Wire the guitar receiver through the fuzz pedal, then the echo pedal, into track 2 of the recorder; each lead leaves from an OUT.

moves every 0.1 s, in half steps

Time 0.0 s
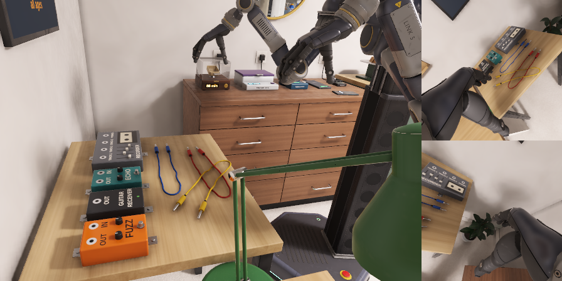C525 R505544526500600500400500503096t515488623i521606624m504606625r487607622l472604602e583547517 L562534417500600500600500497096t515512623i521394624m504394625r487393622l472396602e628543390

R503498503 L503498503
Rm500498500
Ri498500500m500481499r500489501l500498501
R502500501i496500500m500456485r500458494l502476507 L502498501
Ri495500500m502446462r502437467l506446496
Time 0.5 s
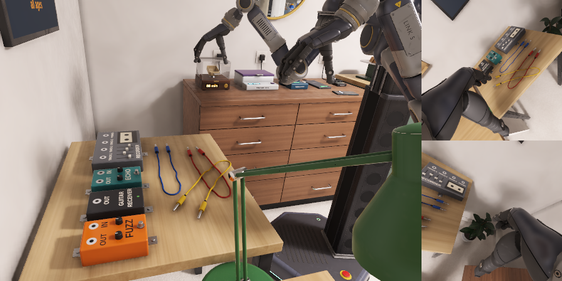C525 R505544527500600500400500503096t515488623i520606624m504592625r487598623l472602604e583547517 L562534417500600500600500497096t515512623i521394624m504394625r487393622l472396602e628543390

Rm502461457r503452448l507440467
Ri498500500m502484471l505464455
Rl501491466
Rm500499494l500501485
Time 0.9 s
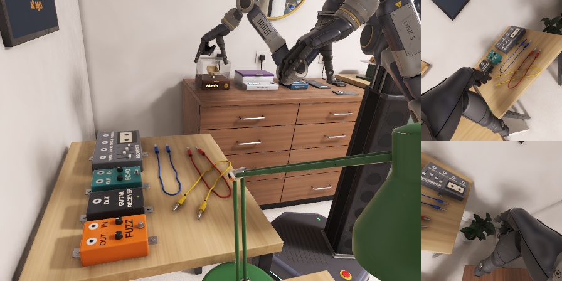C525 R505544526500600500400500503071t515488623i515605624m506544580r490540572l479537569e583547517 L562534417500600500600500497096t515512623i521394624m504394625r487393622l472396602e628543390

Rm500500495r500500498l500501496
Rr500500496l500501498 Lm500502500
Rr500501497 Li498500500m500519499r500511501l500502501
Rr500500498 Li496500500m500544485r500542494l502524507
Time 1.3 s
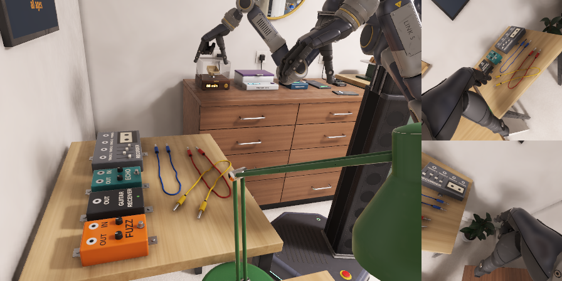C525 R505544526500600500400500503072t515488623i515606624m506543574r490540567l478539560e583547517 L562534417500600500600500497096t515512623i521394624m504400625r488396622l472396603e628543390

Rr500500499 Li495500500m501554462r502563467l506554496
Lm502539457r503549448l507560467
Li498500500m501516471l504536455
Lm501503489l501509467
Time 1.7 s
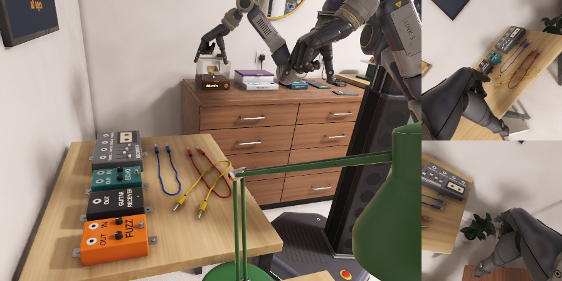C525 R505544526500600500400500503072t515488623i515606624m506543574r490540566l478539560e583547517 L562534417500600500600500497071t515512623i516396624m506456581r490461574l479463575e628543390

Lm501501494l500499488
Rt500501500i500499500 Lt500499500i500501500m500500495r500499495l501499494
R503486499500496506500t500509502i500491502 L501504513505504504500t500491501i500509501
R503468497499490517500t500513501i500488501 L501512529512510507500t500486501i500512501m500500499e519522512
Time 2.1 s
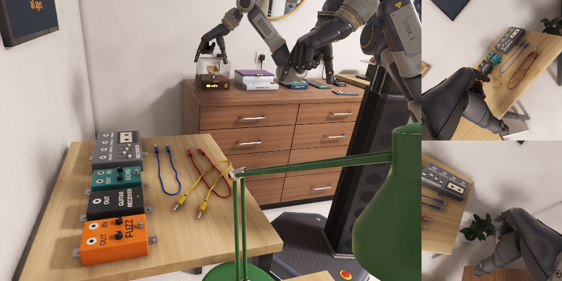C525 R505543526498600500400498502067t515491624i515602625m506543574r490540566l478539560e583547517 L562534418499600501600501496067t515509624i515399625m506456574r490460567l479461560e628544391

R506456496501482529500t500514499i500485496 L503526545521520511500t500486499i500515495e545538523
R510452496503476540500t500511494i500488491 L508538558530528517500t500488493i500514489e559564546
R514452497501472548500t500511488i501487483 L516536565528528522500t500487485i500513484e560572560
R519454501499470549500t501511484i501489487 L520528571520524526500t501490485i501511488e551566565
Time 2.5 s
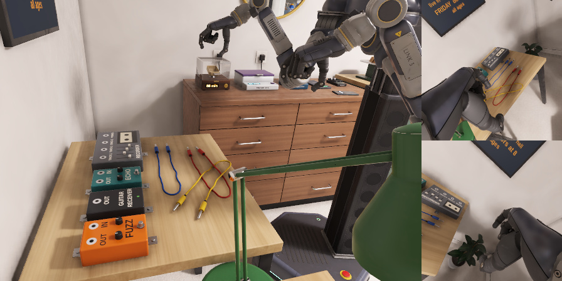C525 R505534525475597500404475487042t515507621i516584618m506543574r490540566l478539560e588553518 L562541428491598519597513481040t515492620i515417616m506457575r490460566l479461560e640556400

R525464513499468549500t501512488i501491493 L519510564509516521500t501490489i501505494e539536542
R534476523499466549500t500505494i500497499 L511490550499506513500t500496496i500502499e518498508
R554494542497470544500t500502498i500498500 L507488531496502505500t500497499i500502500
R575512564494474534500t500501499i500498499 L503494514497500501500t500498499i500503499m500500499
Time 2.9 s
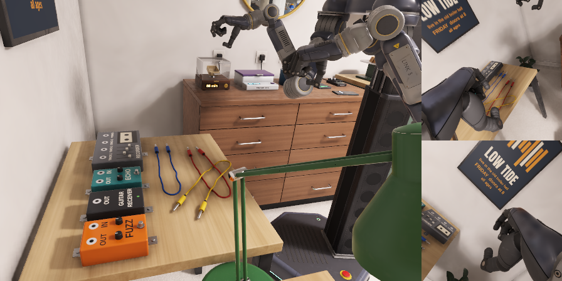C525 R512527529439578487429439465025t516518607i516574608m506543574r490540566l478539560e596566526 L565542441481595524592526472026t516481607i516425608m506457575r490460566l479461560e645559404

R587526577493480517500t500506499i501494498m500500498r500500498l501500498 L503498503t500492498i501508497m500500497r500499498l500500498
R589532583494490500500t500502500i500497499m501500500r500500499l501500499 Lt500498499i500503499m500500499r500500499l500500499
R587534582494498484500t501505499i501495499m500500498r500500498l500500498 Lt501494499i501506499m500500498r500500498l500500498
R585534581494502474500t500499500i499503501m500500501r500500501l500500501e477500525 Lt500503501i499496502m500500502r500500501l500500501
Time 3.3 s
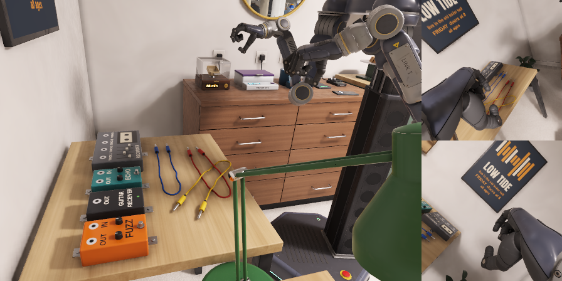C525 R531532546437575478435434462019t517523606i517569606m507543573r490540565l479539558e603576539 L565542442481595524593526472017t517476605i517432606m506457572r490460565l479461558e645559404

R571528569494504474500e462488519 Lt500503501
R550518547494504478500e462490519
R536512534497504481500e467492527
R532508533498504484500e475500544
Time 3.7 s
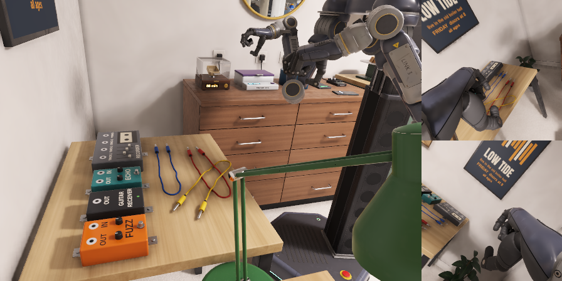C525 R543537557448582478425443466022t516521606i517572607m506543574r490540566l479539560e596574544 L565542442481595524593526472022t516479606i517427608m506457574r490460566l479461559e645559404

R531508535497504486500e494512571
R532508533497504486500e515522595
R531506530497504486500e526520604
R529506529497504486500e530512599
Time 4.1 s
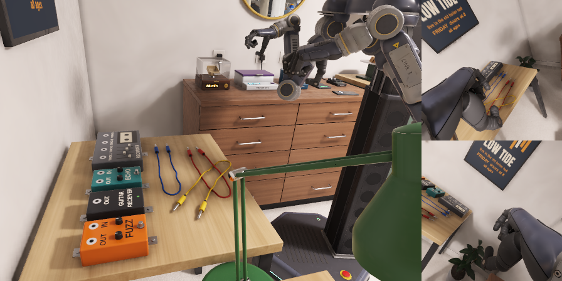C525 R549539563456587478419451469022t516521606i517572608m506543574r490540566l479539560e598578563 L565542442481595524593526472022t516479606i516427608m506457574r490460566l479461559e645559404

R527506529497504486500e531504591
R525504528497504486500e533498583
R527504529497504486500e535494577
R529504529497504486500e537492572
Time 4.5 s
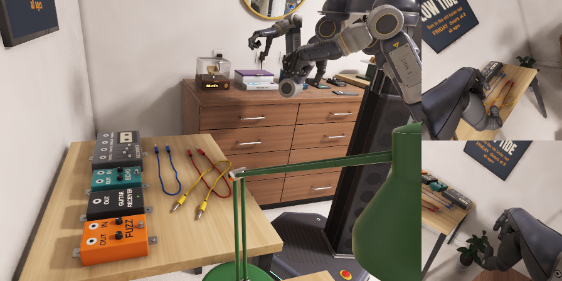C525 R556540570466591478412461472022t516521606i517572608m506543574r490540566l479539560e606578582 L565542442481595524593526472022t516479606i516427608m506457574r490460566l479461559e645559404

R535504536497506486500e545488575
R542504544498506484500e556484580
R546504545498506484500e559480570
R542502539498504488500e553484548
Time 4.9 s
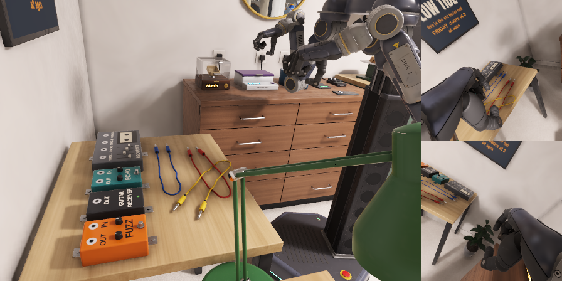C525 R565541578477594477407471477022t516521606i517572608m506543574r490540566l479539560e617575598 L565542442481595524593526472022t516479606i516427608m506457574r490460566l479461559e645559404

R532500528500502494500e539490527
R516500513e519496512
hold
hold
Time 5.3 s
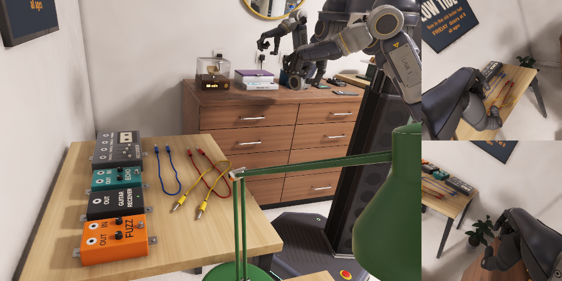C525 R569542582479595477406474478022t516521606i517572608m506543574r490540566l479539560e623574601 L565542442481595524593526472022t516479606i516427608m506457574r490460566l479461559e645559404

hold
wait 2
L504498502
R504498502
L504498500
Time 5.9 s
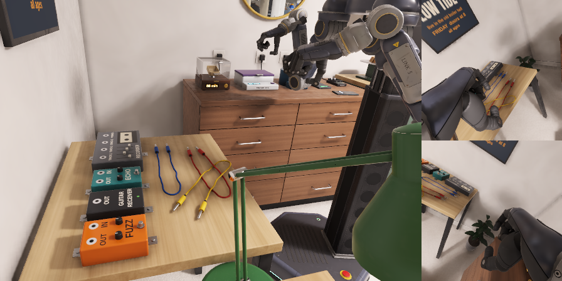C525 R569542582479595478406474478022t516521606i517572608m506543574r490540566l479539560e622574602 L565542442481595524593526472022t516479606i516427608m506457574r490460566l479461559e645559404

hold
R502500501
hold
B504502505
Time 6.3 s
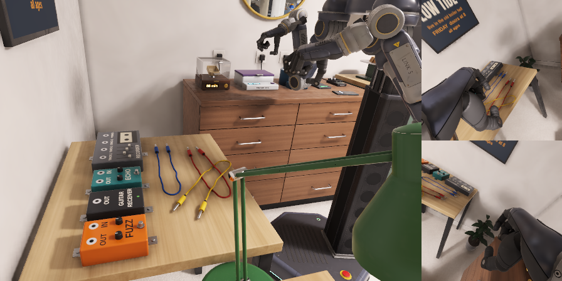C525 R569542582479595478406474478022t516521606i517572608m506543574r490540566l479539560e622574602 L565541442481595524593526472022t516479606i516427608m506457574r490460566l479461559e645559404

B513505515
B523509528
B533514540
B542518550
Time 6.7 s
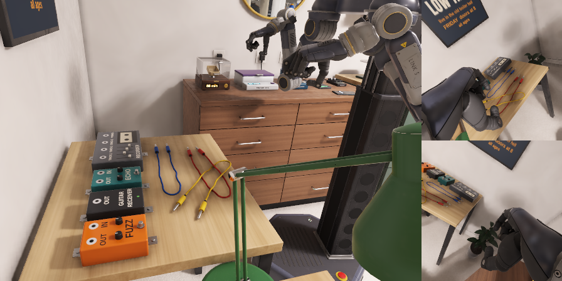C525 R551542570481595475409474469022t516521606i517572608m506543574r490540566l479539560e606574595 L561541430478595521595526482022t516479606i516427608m506457574r490460566l479461559e644559400

B548521558
B552524563
B555525567
R503498497500500500500 B556525569
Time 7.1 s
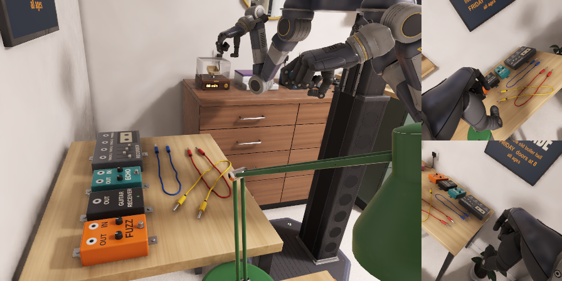C525 R521542543486595473416474453022t516521606i517572608m506543574r490540566l479539560e567574575 L555541406475595517597526498022t516479606i516427608m506457574r490460566l479461559e642559391

B555525568
B552524564
B547522558
B541518551
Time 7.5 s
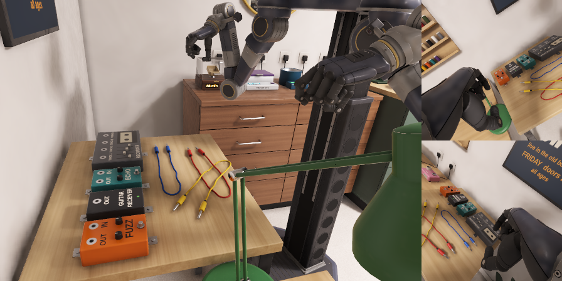C525 R491542501493595470428474436022t516521606i517572608m506543574r490540566l479539560e532574547 L554542375472595512595526520022t516479606i516427608m506457574r490460566l479461559e643559381

B533514541
B524510530
B515506518
hold
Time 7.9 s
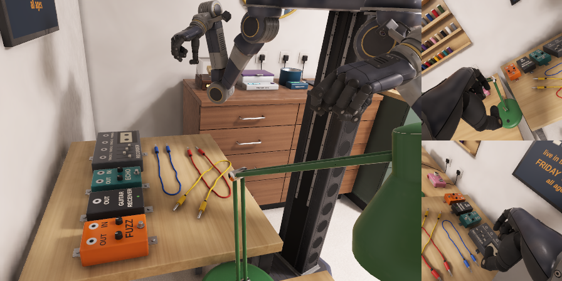C525 R483542484495595470433474430022t516521606i517572608m506543574r490540566l479539560e518574531 L556542364471595510593526527022t516479606i516427608m506457574r490460566l479461559e644559377

hold
hold
hold
hold
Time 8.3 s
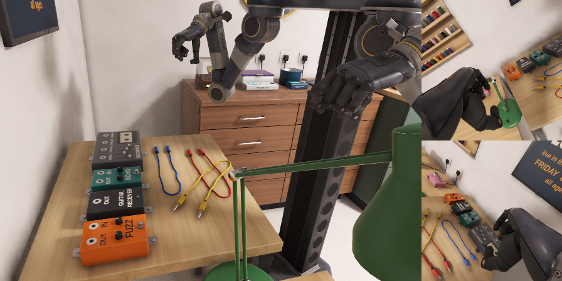C525 R484541486495595469433474430022t516521606i517572608m506543574r490540566l479539560e518574531 L557541366471595509593526527022t516479606i516427608m506457574r490460566l479461559e644559377

hold
hold
hold
hold
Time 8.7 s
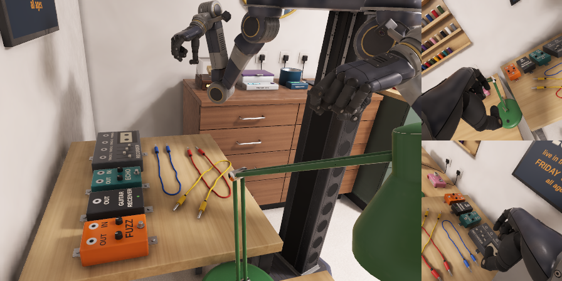C525 R483542485495595470433474430022t516521606i517572608m506543574r490540566l479539560e518574530 L556542365471595510593526527022t516479606i516427608m506457574r490460566l479461559e644559377

R501502503 L501500503
R502512501e500512500 L502512501e500512500
R502526501e497526501 L502528501e500528500
R502540501e501540498 L502540501e499540502
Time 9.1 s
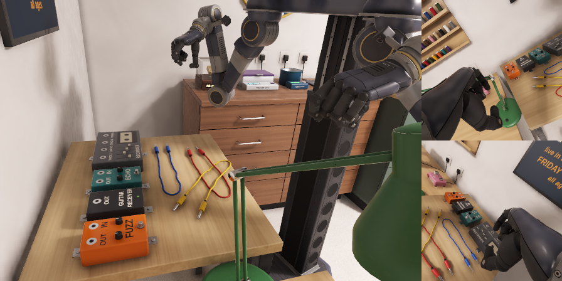C525 R483546485495595470433474430022t516521606i517572608m506543574r490540566l479539560e518577530 L556546365471595510593526527022t516479606i516427608m506457574r490460566l479461559e644562377

R502550501e509548493 L502548501e499550508
R502550501e509548493 L502550501e498550510
R502542501e503542497 L502544501e498544504
R501536503e497538501 L501536503e501538498
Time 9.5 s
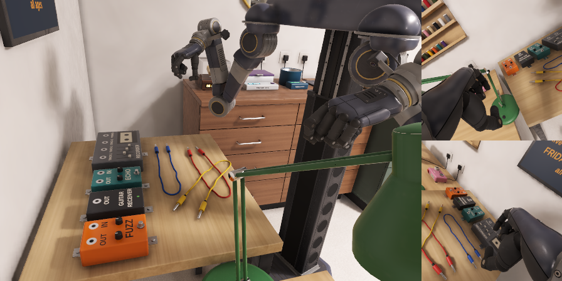C525 R483557485495595470433474430022t516521606i517572608m506543574r490540566l479539560e520587529 L556557365471595509593526527022t516479606i516427608m506457574r490460566l479461559e643573379

R501536503e497538501 L501536503e501536498
R502534501e496536505 L502534501e502534494
R502524501e486526514 L502524501e504524484
Le503510488
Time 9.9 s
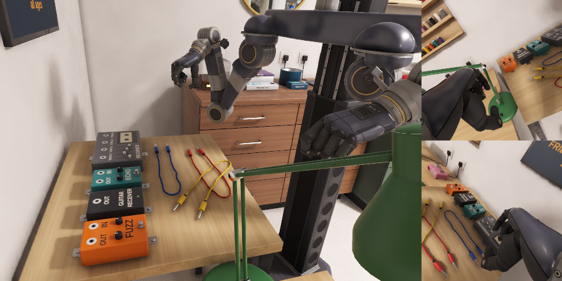C525 R483563485495595470433474430022t516521606i517572608m506543574r490540566l479539560e518595530 L556563365471595510593526527022t516479606i516427608m506457574r490460566l479461559e644580377

hold
hold
hold
hold
